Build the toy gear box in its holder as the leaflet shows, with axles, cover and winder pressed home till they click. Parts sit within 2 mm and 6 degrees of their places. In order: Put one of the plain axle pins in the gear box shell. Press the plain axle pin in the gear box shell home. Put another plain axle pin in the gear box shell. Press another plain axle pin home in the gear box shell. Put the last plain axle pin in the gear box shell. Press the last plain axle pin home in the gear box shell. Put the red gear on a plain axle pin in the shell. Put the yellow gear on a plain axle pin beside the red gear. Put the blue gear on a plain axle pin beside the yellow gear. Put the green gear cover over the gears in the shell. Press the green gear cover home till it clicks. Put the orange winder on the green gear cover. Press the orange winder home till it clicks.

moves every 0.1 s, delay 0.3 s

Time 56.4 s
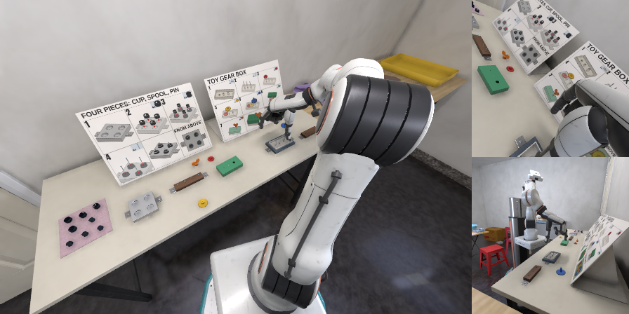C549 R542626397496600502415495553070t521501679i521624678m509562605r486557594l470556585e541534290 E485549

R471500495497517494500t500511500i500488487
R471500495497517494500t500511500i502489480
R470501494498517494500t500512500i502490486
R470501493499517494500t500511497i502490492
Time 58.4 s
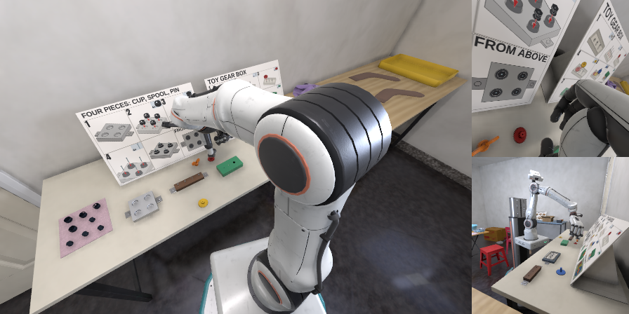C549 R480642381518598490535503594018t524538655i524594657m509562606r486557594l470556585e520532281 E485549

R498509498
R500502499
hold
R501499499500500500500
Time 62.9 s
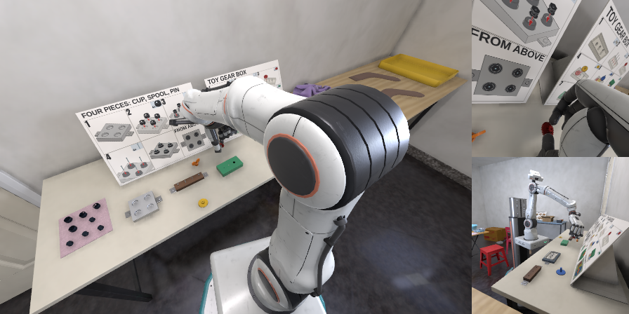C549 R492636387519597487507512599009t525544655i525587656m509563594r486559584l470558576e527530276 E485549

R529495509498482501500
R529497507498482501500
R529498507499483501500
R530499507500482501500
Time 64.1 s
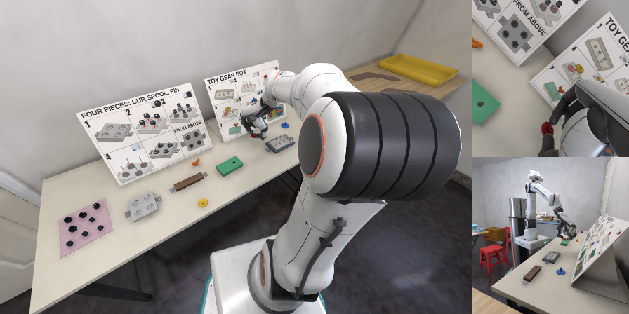C549 R528633397520598501433513573009t525544655i525587656m509563594r486559584l470558576e533531279 E485549

R530506504504483503500
R529506503504483503500
R527506502504484503500
R522508501503487503500
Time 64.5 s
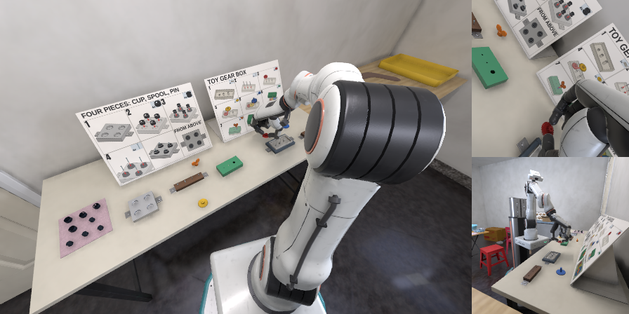C549 R541635399515598511415507553009t525544655i525587656m509563594r486559584l470558576e538533287 E485549

R514509500502492502500
R507505500
R502501500500499500500
hold
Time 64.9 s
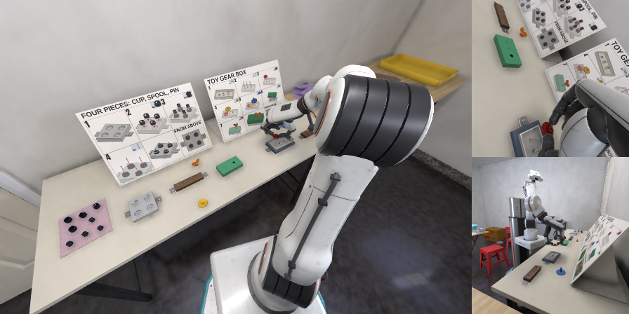C549 R551638401506598520406499533009t525544655i525587656m509563594r486559584l470558576e544535294 E485549

R499500499499500499500
R499499499
R500499499
R500500499
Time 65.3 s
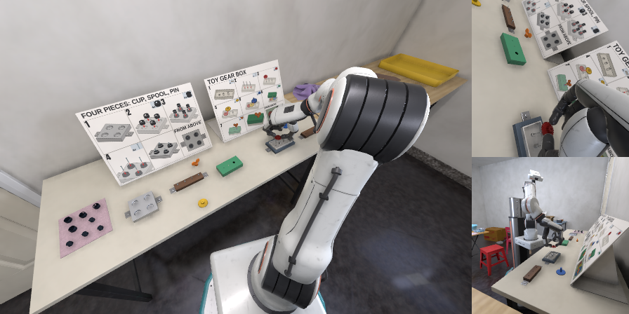C549 R552639401505598520405499531009t525544655i525587656m509563594r486559584l470558576e544536295 E485549

R500505500
R500510500
R500509500
R500505500
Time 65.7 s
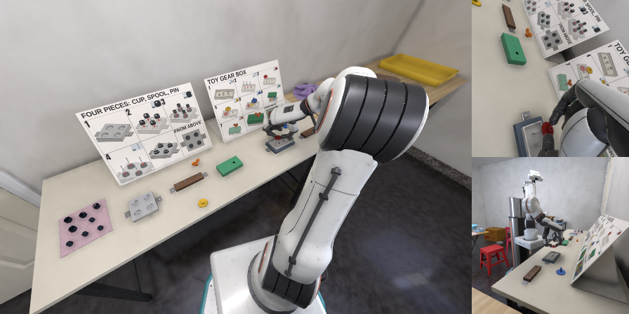C549 R552640401506598520405500531009t525544655i525587656m509563594r486559584l470558576e544536296 E485549

R500502500501500500500
hold
hold
hold
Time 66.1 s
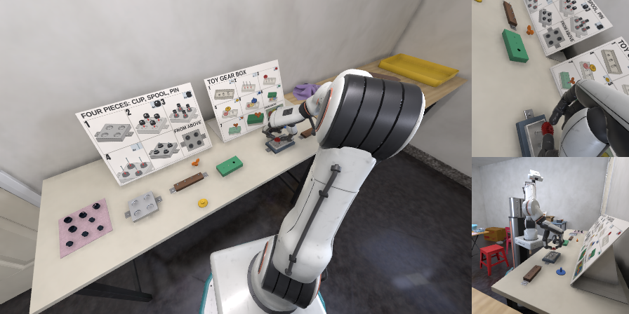C549 R552643401506598520405500531009t525544655i525587656m509563594r486559584l470558576e545537297 E485549

hold
R500500498
R499502498
R499503499
R499503500
R500504500
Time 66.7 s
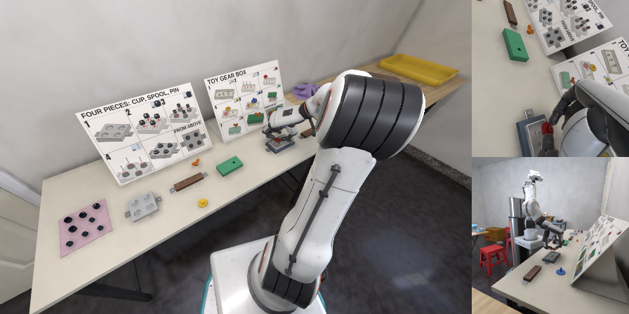C549 R552644401506598520405499531009t525544655i525587656m509563594r486559584l470558576e545536297 E485549

R500506499
R500507499
R500506499
R500506499
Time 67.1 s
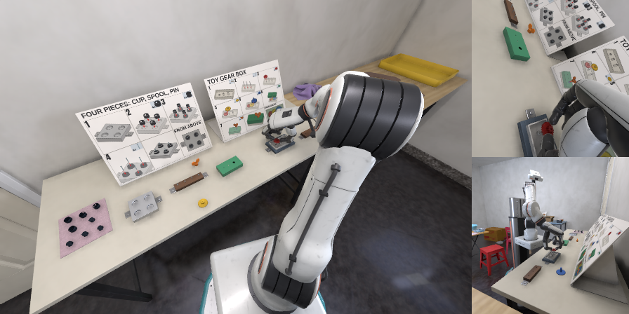C549 R552646401506598520405499531009t525544655i525587656m509563594r486559584l470558576e545537298 E485549

R500506499
R500504499
hold
hold
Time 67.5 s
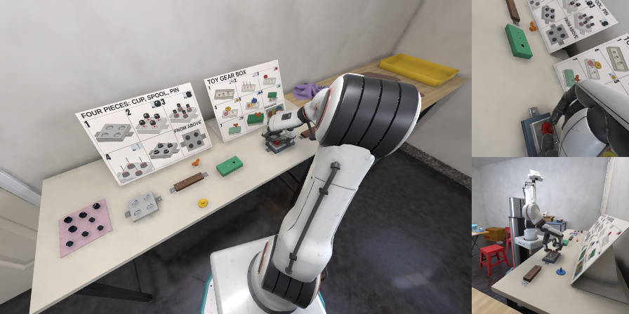C549 R552649401506598520405499531009t525544655i525587656m509563594r486559584l470558576e546537299 E485549

Rt500502500
Rt500501500i500499500
Rt500499500i500501500l500500501
Rt500498500i500502500l500500501
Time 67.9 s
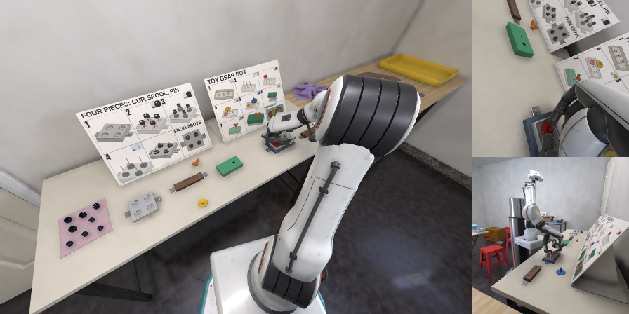C549 R552650401506598520405499531009t525544655i525587656m509563594r486559584l470558576e546537299 E485549

Rt500497500i500503500l501500500
Rt500495500i499507500m500499505r500500503l500500502
Rm500499507r500497505l501498504
Rm500499508l501498504
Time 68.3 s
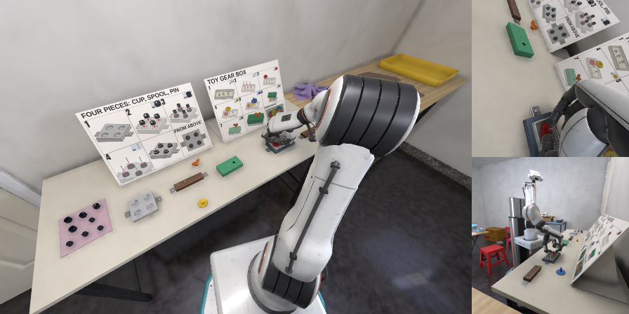C549 R552650401506598520405499531012t524543655i525589656m509563594r486559584l469558577e546537299 E485549

Rm500500506r500498504l501498504
Rr500500503l500500502
Rm500500502l501500503
Rr500501502l501500502
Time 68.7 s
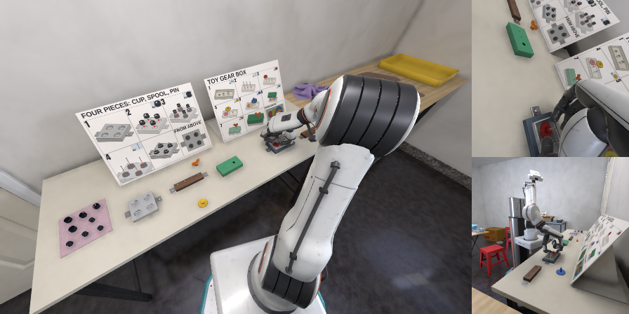C549 R552650401506598520405499531018t524539655i524594656m509562603r486556590l470555581e546537299 E485549

Rr500501502
Rm500500501l500500501
hold
R500498499t499497500i499503500
R500494499
R500490500i500502500
R500484500
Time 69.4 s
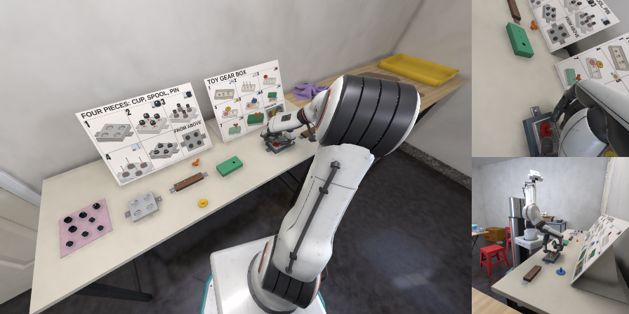C549 R552650401506598520405499531018t524538655i524595656m509562605r486557593l469555585e546537299 E485549

R499481498500499500500
R492484491499496500500
R484489484498493501500
R475494476498490501500
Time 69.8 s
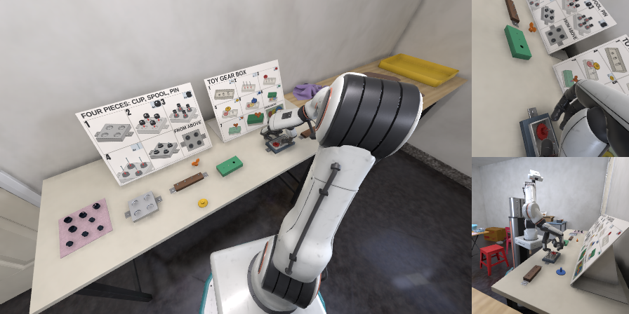C549 R552644401506598520405499531023t524536655i524597656m509562605r486557593l469555585e545536296 E485549

R468496470497488500500
R464498465497487500500
R463500464497486501500
R463500464496485501500
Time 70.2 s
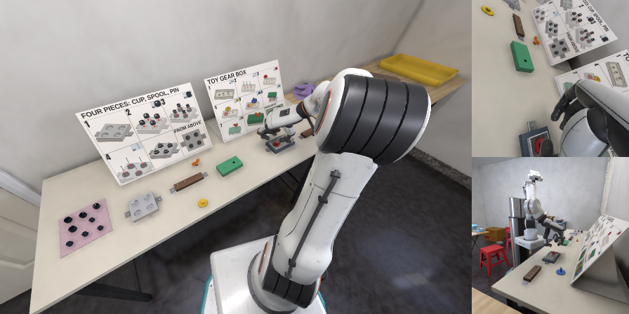C549 R543640393503598519402499519023t524536655i524597656m509562605r486557593l469555585e541534290 E485549

R462500464495485501500
R462500464496486501500
R463500464496486500500
R462500463496485500500
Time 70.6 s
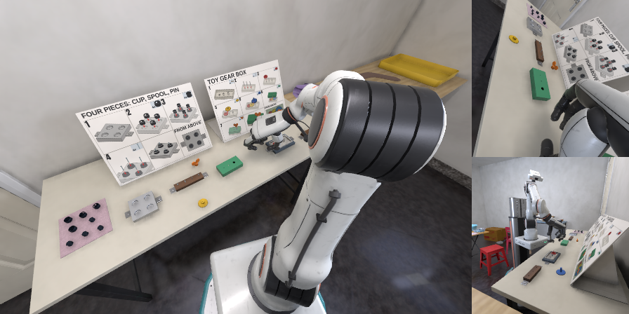C549 R527640378500599516400500498023t524536655i524597656m509562605r486557593l469555585e536532283 E485549

R462500463496485500500
R463499464496486500500
R463499465496486500500
R462500464496486500500
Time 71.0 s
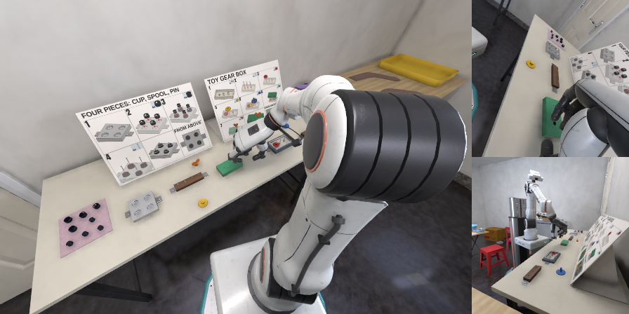C549 R510640362498599511403501476023t524536655i524597656m509562606r486557593l469555585e532530275 E485549

R462500464496486500500
R462500464496486500500
R464500465496486500500
R467502467496487500500
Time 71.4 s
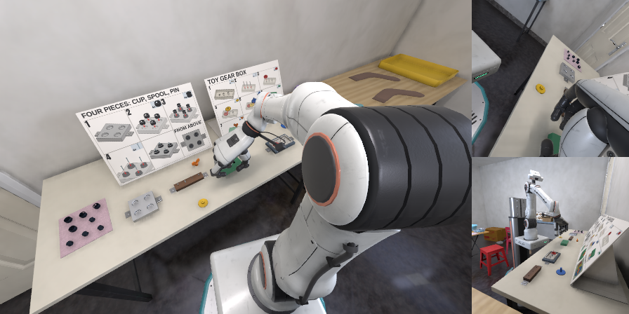C549 R494640346499600507410502456023t524536655i524597656m509562606r486557593l469555585e531530269 E485549

R471504472497489501500
R475508476497491501500
R480512482498492501500
R488515489498494501500
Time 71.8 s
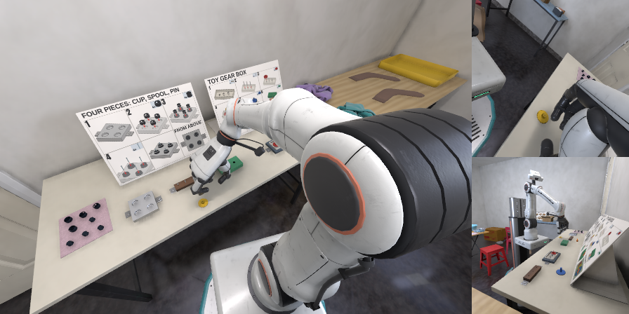C549 R478641332500600502421502439023t524536655i524597656m509562606r486557593l469555585e531530268 E485549

R495515495
R499510498499499501500
hold
hold
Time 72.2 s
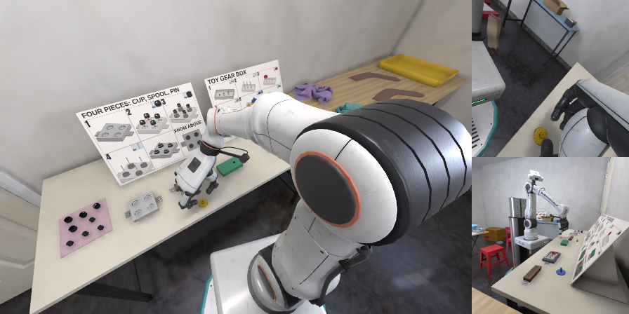C549 R471646325500600500428500431023t524536655i524597656m509562606r486557593l469555585e529530272 E485549

R501500500
hold
hold
hold
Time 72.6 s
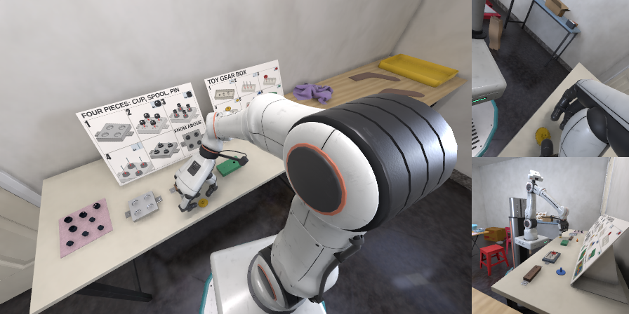C549 R471648325500600500428500430023t524536655i524597656m509562606r486557593l469555585e529530273 E485549

R501500500
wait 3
R500503502
R500506503
R500509502
R501509500
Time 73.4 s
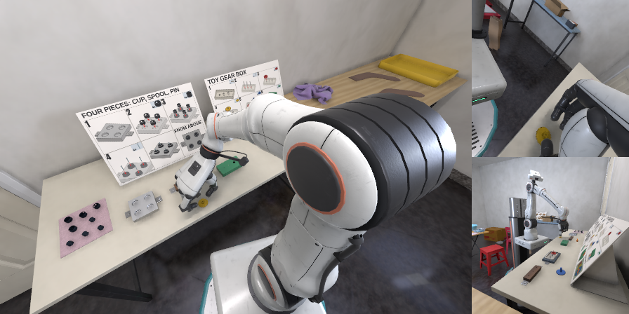C549 R471649325500600500428499430023t524536655i524597656m509562606r486557593l469555585e528530274 E485549

R501509499
R500508500
R500505500
R501503500
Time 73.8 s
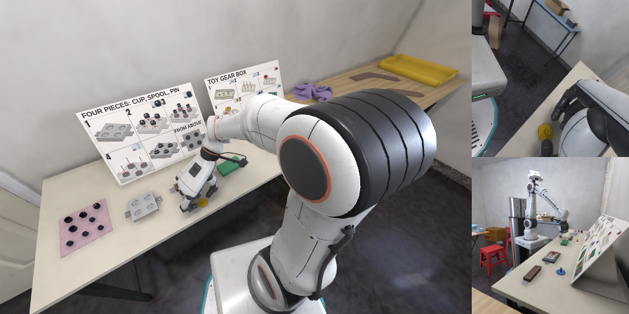C549 R471653326500600499428499430023t524536655i524597656m509562606r486557593l469555585e527531276 E485549

hold
hold
R501501500
R501502500
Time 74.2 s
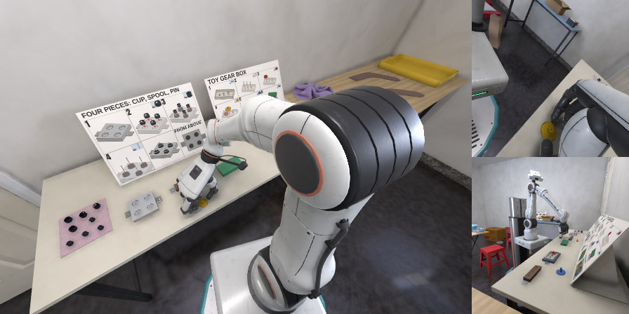C549 R471655326500600499428499430023t524536655i524597656m509562606r486557593l469555585e526531277 E485549

hold
R501502500
Ri499500501
hold
Rt501505500i500498501
R501502500t501506500i500496501
hold
Ri500496501
Ri501496501
Rt500501500i501496501
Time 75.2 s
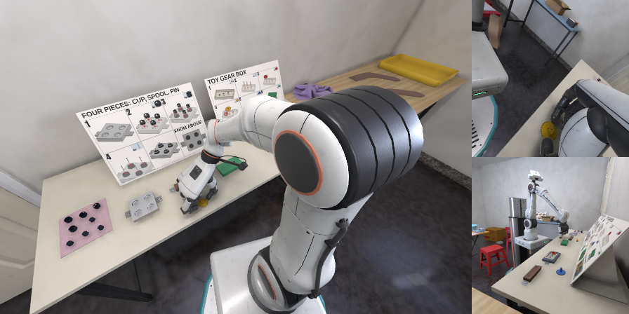C549 R470655326499600499428499430017t524540655i524595656m509562606r486557593l469555585e526531278 E485549

Rt500502500i501496501
Rt500498500i499500500
Rt500501499i500498499m500500498r500500498l501500498
Rm500499495r500500496l501501496
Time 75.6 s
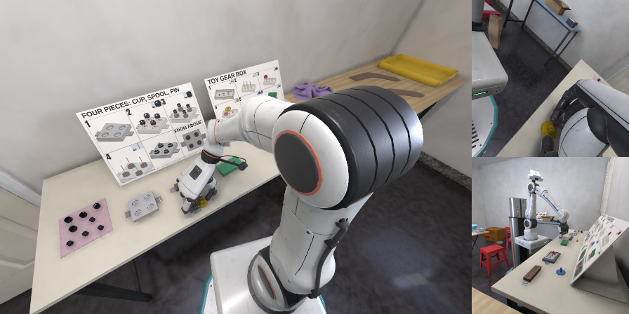C549 R470655326499600499428499430014t524542655i525591656m509562606r486557593l469555585e526531278 E485549

Rt500503499i500498500r500500496
Rm500500495r500500496l501501496
Rm500500495r500500496l500501497
Rr500501496l500501497
Rm500501496r500501497l500501497
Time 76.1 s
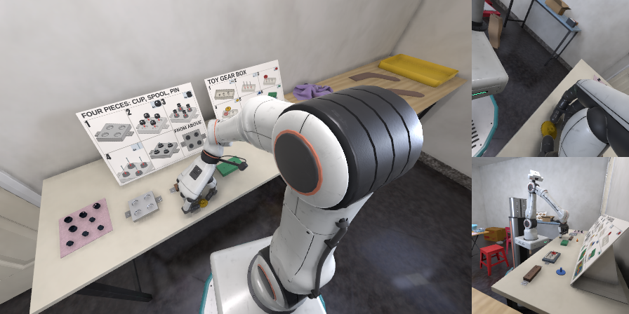C549 R470655326500600499428499430013t524541654i525591655m509561601r486557590l470556581e526531278 E485549

R501500500
R501492500500501500500r500502498
R502482501500502500500
R507473506501505500500
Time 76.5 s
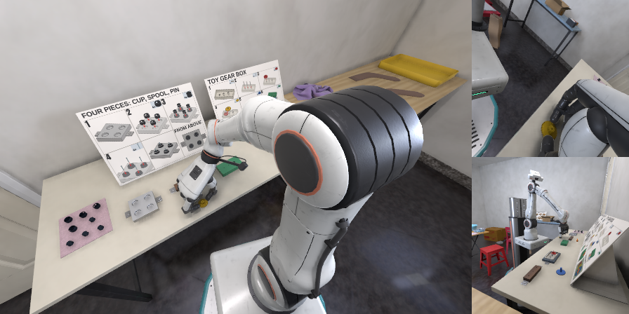C549 R470655326500600499428499430014t524541654i525591655m509562595r486558585l469558577e526531278 E485549

R514469512500509500500i500497499
R524475522499512500500
R533484530499513499500
R538492534500513499500
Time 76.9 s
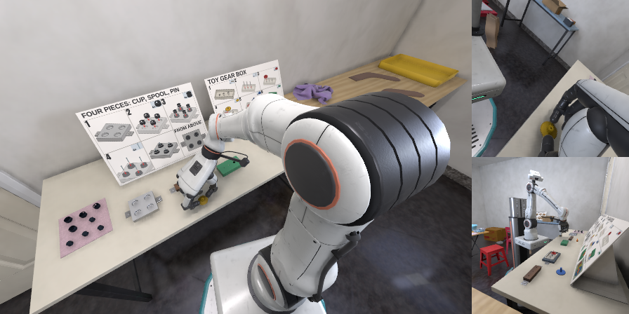C549 R473646328499600500424500435014t524542654i524591656m509562595r486559584l469558576e530530270 E485549

R540497536500513499500
R540499536500514499500
R539500536500513498500
R539499536500513498500
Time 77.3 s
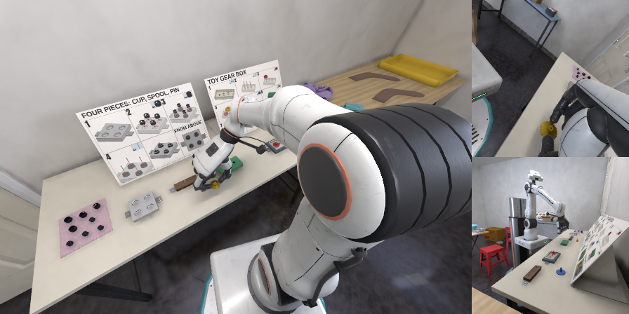C549 R487640341498600500413498451014t524542654i525591656m509562595r486559584l469558576e531530272 E485549

R539499535501513498500
R541499536501514499500
R540500536501514499500
R539500536501513498500
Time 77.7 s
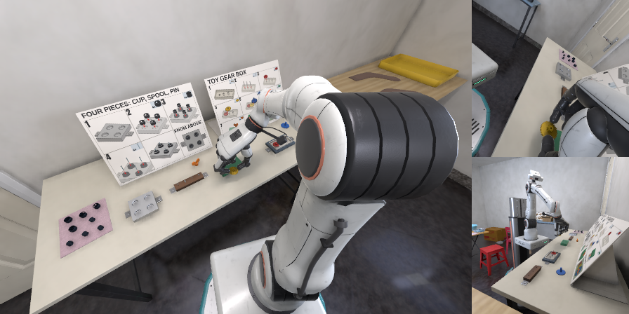C549 R507639358499600499404498473014t524542654i525591656m509562595r486559584l469558576e533531280 E485549

R539499535501513498500
R540499536501513499500
R540500536501514499500
R540500535501514499500
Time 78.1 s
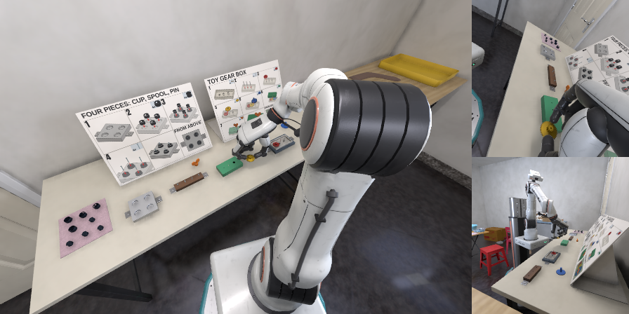C549 R522639372499600499400499490014t524542654i525591656m509562595r486559584l469558576e537533290 E485549

R538499534501513499500
R535499532501512499500
R531500528501511499500
R527500525501509499500
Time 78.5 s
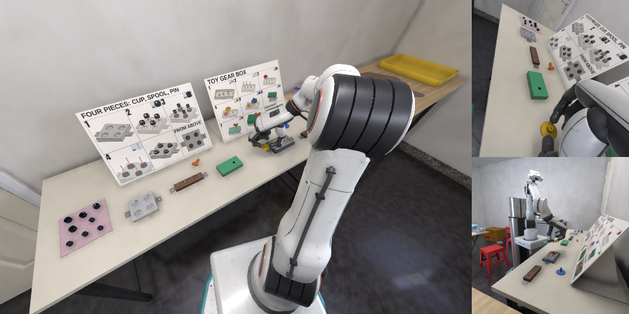C549 R539638387498600499401498511014t524542654i525591656m509562595r486559584l469558576e544538300 E485549

R523501521502508499500
R518503516502506499500
R514504511501504499500
R507503506
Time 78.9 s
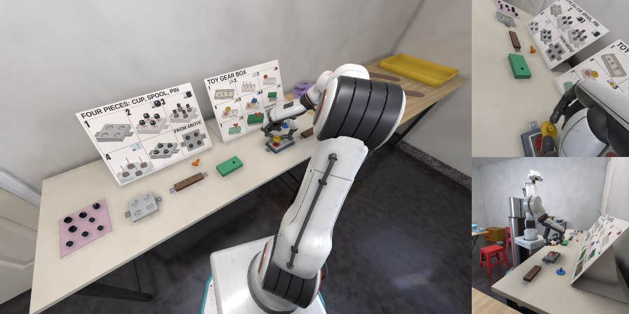C549 R552638399498600499403499526014t524542654i525591656m509562595r486559584l469558576e549542307 E485549

hold
Rt500502500
R500499499501500499500t500501500m500500501r499500501
Rl501499501
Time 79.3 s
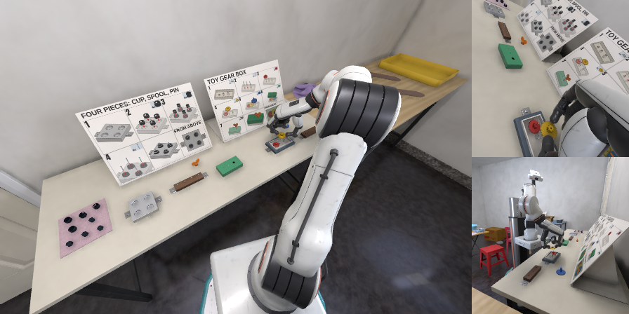C549 R557640404499600499405499531014t524542654i525591656m509562595r486559584l469558576e551544309 E485549

Rr500499502
Rt500502499m500500501
hold
R499499499
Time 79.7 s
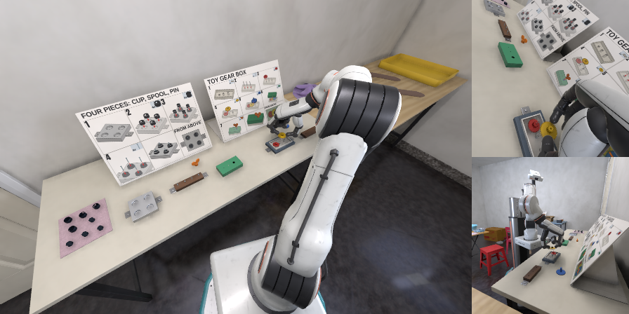C549 R558640404500600500405500531014t524541655i525590656m509562595r486559585l470557577e551543309 E485549

R498499498
hold
hold
hold
R500502500496500502500
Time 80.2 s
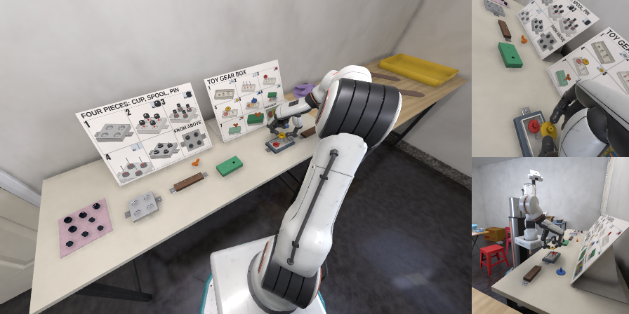C549 R557640403500600500405500531014t524541655i525590656m509562596r486558586l470557577e551543308 E485549

R500505501492500503500
R501507501491500503500
R500506500492500503500
R500505500494500502500
R500504500498500501500
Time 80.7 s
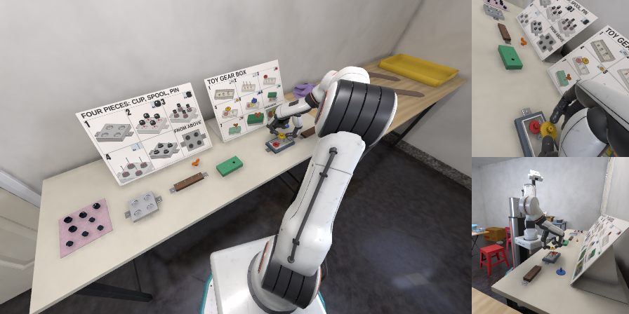C549 R557641404497600493405499531014t524541655i525590656m509562596r486558586l470557577e553547314 E485549

R500502499
hold
hold
hold
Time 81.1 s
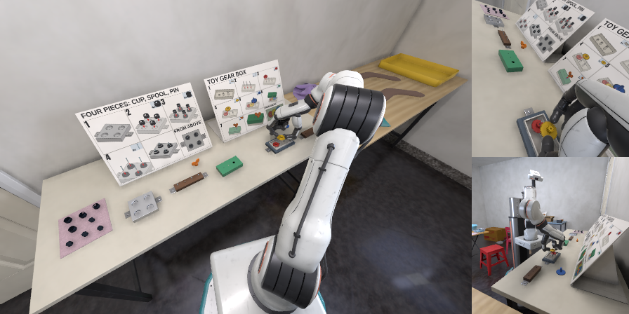C549 R557644403494599486405498531014t524541655i525590656m509562596r486558586l470557577e554550317 E485549

hold
R499501499
R499502498
R499503499
R499503500
R499504499
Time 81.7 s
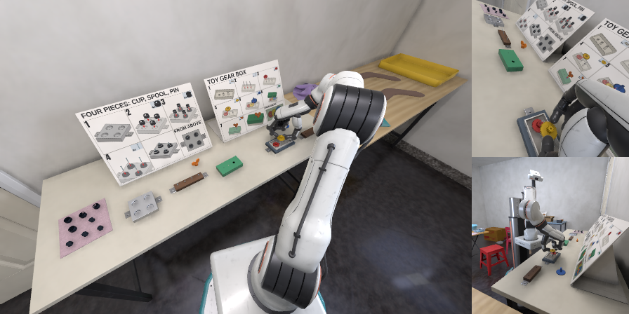C549 R557644403494599486405498531014t524541655i525590656m509562596r486558586l470557577e554550317 E485549

R500505498
R501506498
R500506499
R500506499
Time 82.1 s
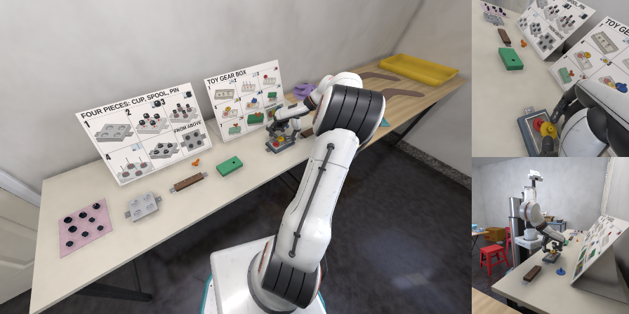C549 R557646403494599486405498531014t524541655i525590656m509562596r486558586l470557577e554550317 E485549

R500505499
R500502499
R499500499
hold
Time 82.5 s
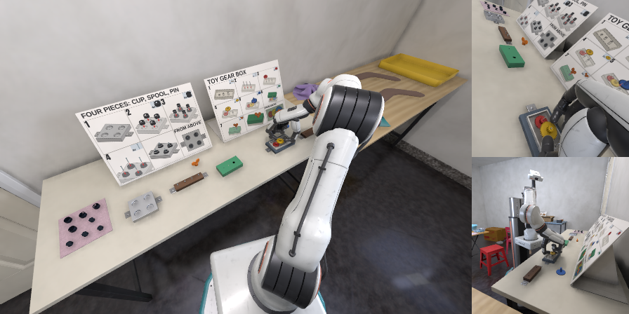C549 R557649403494599486405498531014t524541655i525590656m509562596r486558586l470557577e555551318 E485549

hold
Rt500502500
Rt500501500i500499500
Rt500499500i500501500
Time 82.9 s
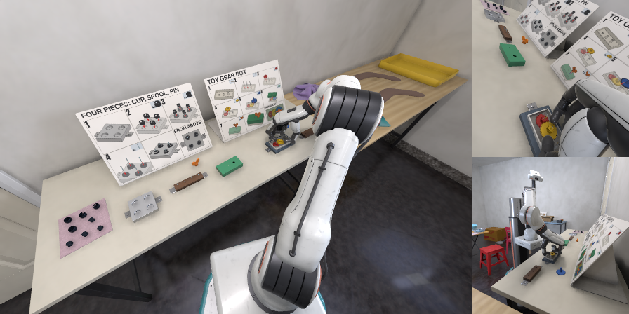C549 R557650403494599486405498531014t524541655i525590656m509562596r486558586l470557577e555551318 E485549

R500499499t500498500i500502500
Rt500497500i500503500
Rt499495500i499506500m500500503r500500503l500499502
Rm500499506r500498504l500499505
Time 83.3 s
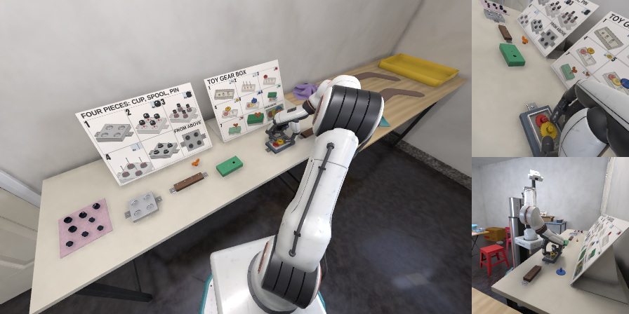C549 R557650403494599486405498531014t524541655i525590656m509562596r486558586l470557577e555551318 E485549

Rm500500507r500499506l500499505
Rt500499500m500500505r500499504l500500502
Ri500501500m500500503r500500503l501500503
Rm500500502r500500502
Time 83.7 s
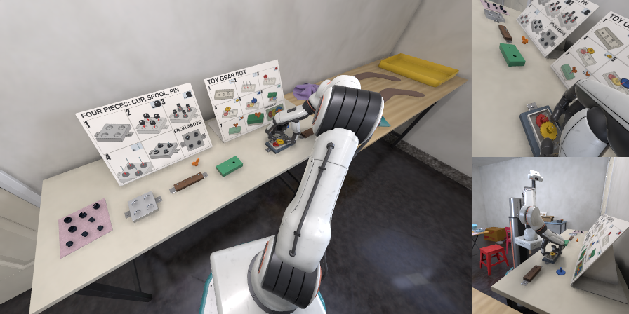C549 R557650403494599486405498531022t523536655i524596656m509562600r486557589l470556581e555551318 E485549

hold
Rl500500501
hold
hold
R500494499t500497500i500503500
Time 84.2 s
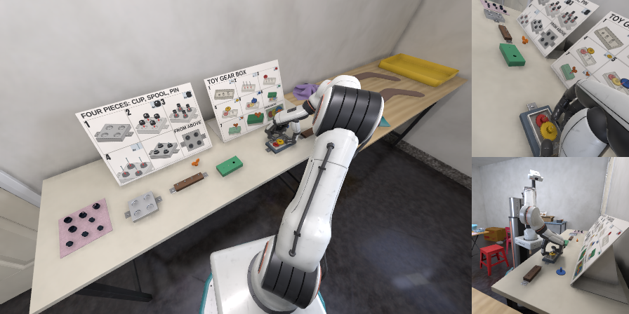C549 R557650403494599486405498531023t523535655i524598656m509562605r486557593l470555585e555551318 E485549

R500489499
R500483499
R500481501
R503483508504498499500
R506488517508496497500
R510492527512495496500
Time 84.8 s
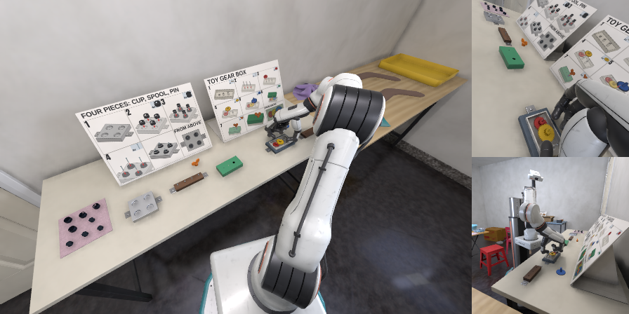C549 R557645403494599487405498531027t523533655i524600656m509562605r486557593l470555585e554550317 E485549

R512497533514495496500
R514499536516494496500
R515499538517493496500
R515500536516494497500
